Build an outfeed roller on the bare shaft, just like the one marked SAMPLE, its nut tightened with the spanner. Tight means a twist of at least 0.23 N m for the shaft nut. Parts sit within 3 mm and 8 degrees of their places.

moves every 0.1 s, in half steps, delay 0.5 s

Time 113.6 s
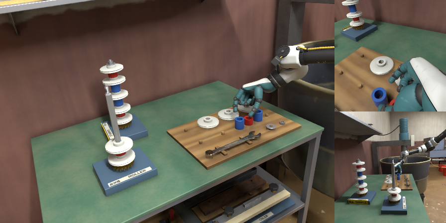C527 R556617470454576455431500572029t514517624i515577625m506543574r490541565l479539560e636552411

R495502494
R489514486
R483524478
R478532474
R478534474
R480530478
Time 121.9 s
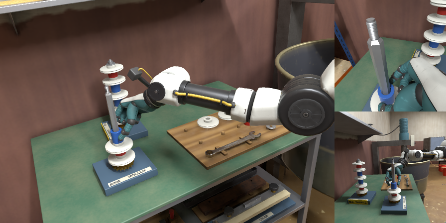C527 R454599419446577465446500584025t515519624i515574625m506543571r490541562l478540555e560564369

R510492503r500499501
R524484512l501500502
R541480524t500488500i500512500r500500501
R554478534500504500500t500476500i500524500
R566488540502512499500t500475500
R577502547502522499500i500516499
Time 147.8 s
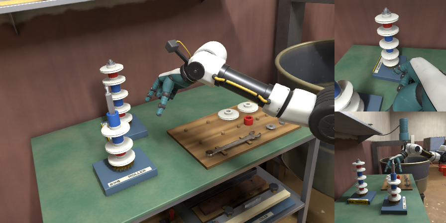C527 R485590439439577480468500595065t515493624i515601625m507544574r490541566l479540559e582576375

R590534557502530499500
R593538557502530499500
R593538557500532500500
R593536557499532498500
R591536559500532497500
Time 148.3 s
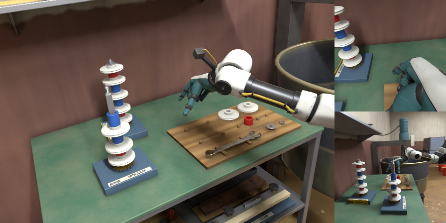C527 R507599453437578496494500600065t515493624i515601625m507544574r490541566l479540559e600580380

R591536559500532497500
R590536557502530499500
R588534555500530500500
R583532552499528498500
R569526543499524498500
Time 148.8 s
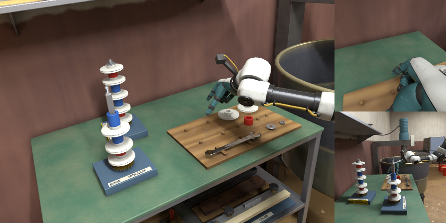C527 R529609468439578512519500598065t515493624i515601625m507544574r490541566l479540559e615578385

R549518530502518499500
R528510516502512499500
R512502506
hold
hold
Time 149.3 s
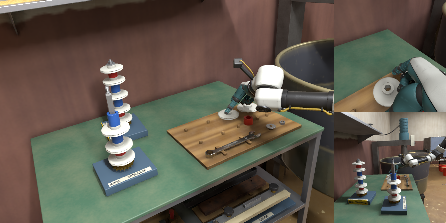C527 R550618482444579525542500591065t515493624i515601625m507544574r490541566l479540559e623575390

hold
hold
R499496498
R497496500
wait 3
R491510502
R484522505
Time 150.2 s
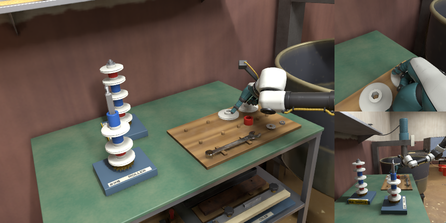C527 R553619485446579529546500589065t515493624i515601625m507544574r490541566l479540559e623575390

R475534510
R470536510
R472534509
R479526506
R490514503
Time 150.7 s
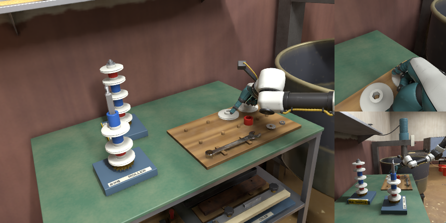C527 R552622486446579529546500589065t515493624i515601625m507544574r490541566l479540559e620575390

hold
hold
Rt500505500i500494500
Rt500511500i500488500
Rt500511500i500488500
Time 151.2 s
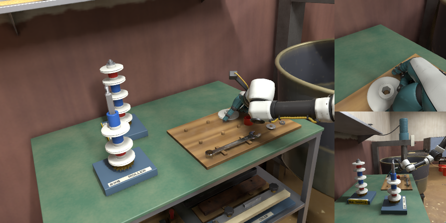C527 R546630488446579529546500589065t515493624i515601625m507544574r490541566l479540559e610576390

Rt499510500i500490500
Rt499501500i500497500
Rt500508501i501491501m500500498r500500498l500500499
Rt500515501i501485501m500500497r500500497l500500497
Rt500519500i501482500m500500497
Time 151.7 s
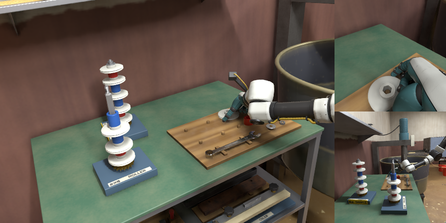C527 R546630488446579529546500589053t516500625i515591625m507544574r490541566l479540559e609576390

Rt500519500m500500497r500500497
Rm500500497r500500497l501501498
Rm500500497l501501498
Rm500500497r500500497l500501498
hold
Rm500500497r500500497l500500498
hold
Rm500500497r500501497l500501498
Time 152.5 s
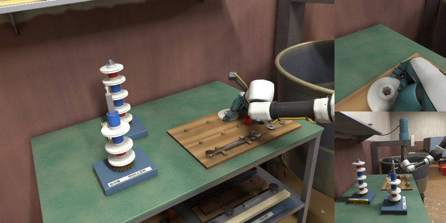C527 R546630488446579529546500589051t516501625i515589626m507544568r490541561l479541555e609576390

R499488498
R499470498
R492448493500498500500i501482499m500501499r499501499l500500499
R479436483500494500500
R460428468500488500500
R442424454500484500500
R430418446500480500500
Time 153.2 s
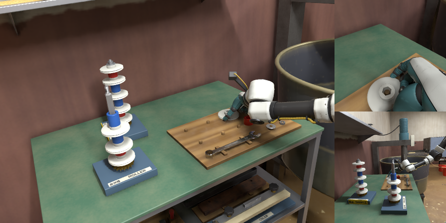C527 R546628488446579529547500589050t515501625i515589626m507544564r491541557l478542552e610575390

R425416442500478500500
R425416442500478500500
R427418442500478500500
R427416442500478500500
R427416442500478500500
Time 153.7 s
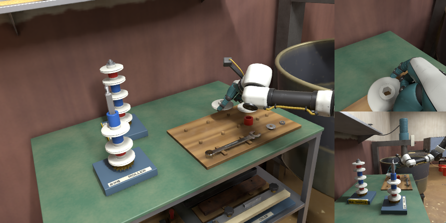C527 R536612480443579523538500593051t515501625i515589625m507545563r490542556l478542551e612576389

R426416444500480500500
R426416444500480500500
R427416442500478500500
R427416442500478500500
R426420441498478501500
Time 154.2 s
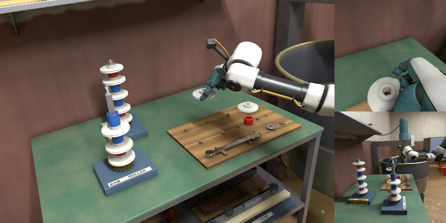C527 R518593467440579513521500598051t515501625i515589625m507545563r490542556l478542551e602577386

R422420439500478503500
R420428436500476500500
R416434434500476500500
R415446432500476500500
R409454429501474502500
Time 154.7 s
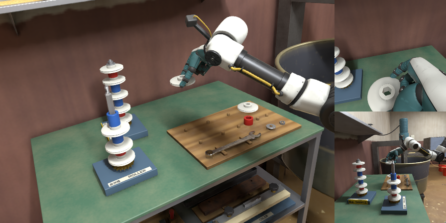C527 R500574453439579502503500600051t515501625i515589625m507545563r490542556l478542551e585574382

R408466427500474500500
R405476427500472500500
R406488428500474500500
R413496431501474502500
R426500441500480503500
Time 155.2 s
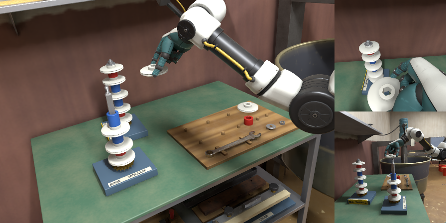C527 R480560437440579490483500599051t515501625i515589625m507545563r490542556l478542551e565566374

R449502456500484503500
R469502473
R487498487500496500500
hold
hold
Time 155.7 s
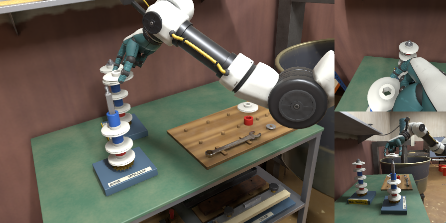C527 R458558421443579478463500593051t515501625i515589625m507545563r490542556l478542551e553557366

hold
Rt502518500r500501500
hold
hold
R503496498
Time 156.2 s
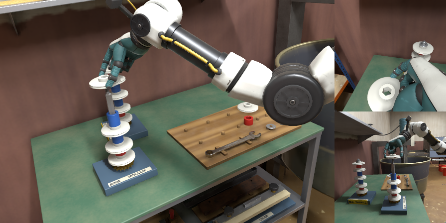C527 R454558417444579475459500591051t515501625i515589625m507545563r490542556l478542551e551556365

hold
hold
R502496496
hold
R502498496
R500506500
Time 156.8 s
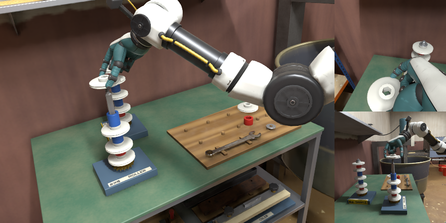C527 R454558418444579475459500591051t516501625i515589625m507545563r490543556l478542551e551556365

R498518504500498500500
R498526504
R501530502
R500530497t500519500i501483500
R502532496
R502532496
R502534496
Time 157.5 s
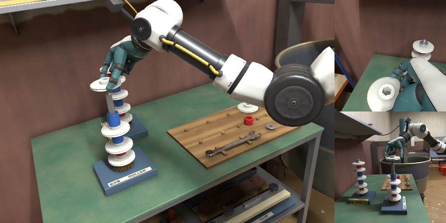C527 R454562418444579474458500591051t516501625i515589625m507545563r490543556l478542551e552557366

R500542497
R502550499
R503546498
R503532498t500513500i501486500
R500516497t500504500i500495500
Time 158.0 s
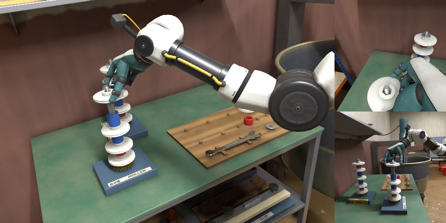C527 R454570418444579474458500591051t516502625i514590625m507545563r490543556l478542551e554559365

R500506497t500499500i500501500
Rt500497500i500503500
Rt500496500i500505500
Rt499495500i500507500m500499505r500499502l500498504
Rt499498500i500505500m500498507r500498506l500499503
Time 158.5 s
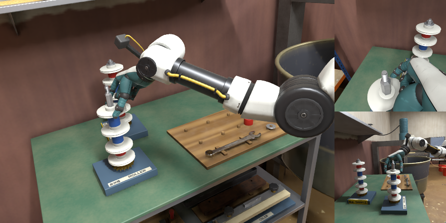C527 R454580418444579474458500591051t516501624i515590625m507545563r490543556l478542551e556562364

Rm500499509r500499504l501498506
hold
Rm500501504r500500502l500500503
Rl500500502
Rr500500502
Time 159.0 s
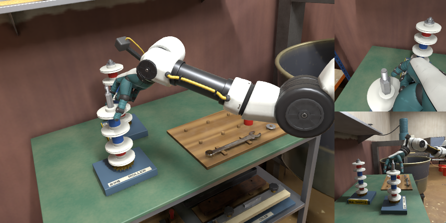C527 R454581418444579474458500591061t515495624i514598625m507544567r490542559l478540554e556562364

Rr500500502
Rm500500501r500500502l501500501
R510490500r500500502
R523482507
R541472517r500499501
R557464524r500499501
R574468531500504500500t500512500i501488500
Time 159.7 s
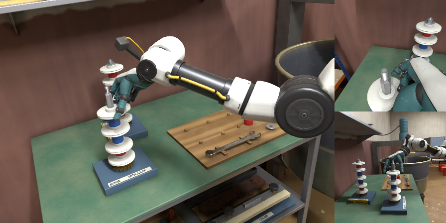C527 R454581418444579474458500591060t515496624i514598625m507544574r490541564l478539559e556562364

R591482536500510500500
R603506539500516500500t500511500i500489500
R607526541500522500500t500510500i500489500
R607540541500526500500t500502500i500497500
R606546539500528500500t500507500i500492500m500500498r500500499l500500499
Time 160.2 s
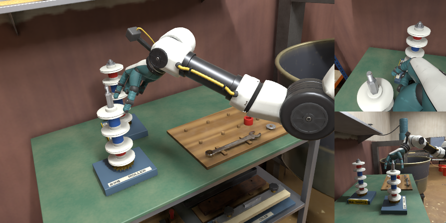C527 R464575423444579475459500591057t515498625i515595626m507544574r490540566l479539559e562566367

R606546539501528502500t500503500i500496500m499500500r500500501l500500501
R605546540500526503500
R606546539501526502500t500503500m500500501r500500501l500500501
R606546539500528500500t500505499i500493499m500500499r500500499l500500499
R605544538500528500500t500502500i500499500m501500500r500500499l500500499
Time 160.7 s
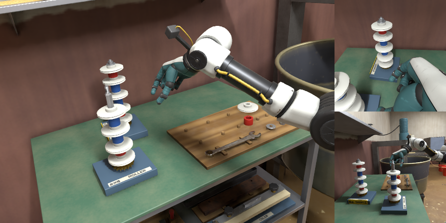C527 R487580433440579484474500597036t515511625i515581626m507544574r490540566l479539559e577575370

R603544539500528503500i500501500
R606546539501528502500m500500501
R605546540501528502500l500500501
R605546540500528500500
R603546539500528500500
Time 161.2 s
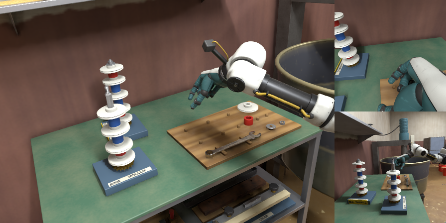C527 R512592443437578498497500600026t515518624i515574625m506544574r490540566l478539559e602582373

R603546539500528500500
R602546540501528502500
R599544540501526502500
R597544536501526502500
R580536532500522500500
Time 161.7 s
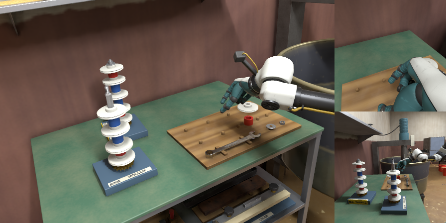C527 R537604454438577513520500598029t515517625i515577625m506544574r490540566l478539560e627580378

R558526523500516500500
R534512514500510500500
hold
hold
hold
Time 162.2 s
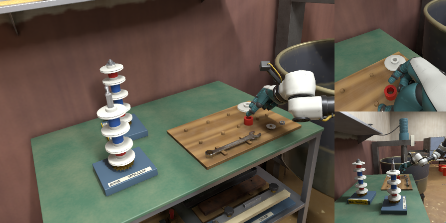C527 R564616464441576527542500591029t515517625i515577625m506544574r490540566l478539560e648571384

hold
R499498498
R497498500
R497500500
hold
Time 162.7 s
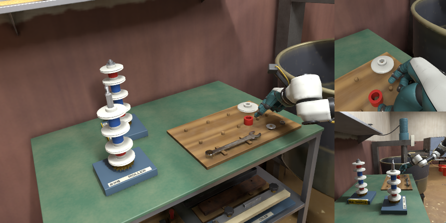C527 R568618466443576530546500589029t515517625i515577625m506544574r490540566l478539560e650569384

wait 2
R490508503
R481520508
R471532512
R469536512
R470534510
R476526508
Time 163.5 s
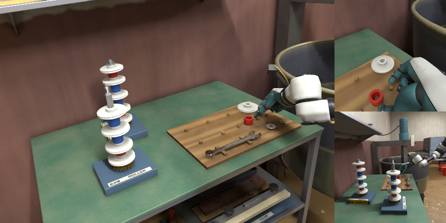C527 R568618466443576530546500589029t515517625i515577625m506544574r490540566l478539560e649570384

R485514504
hold
hold
Rt500507500i500494500
R500496500t500513500i500488500
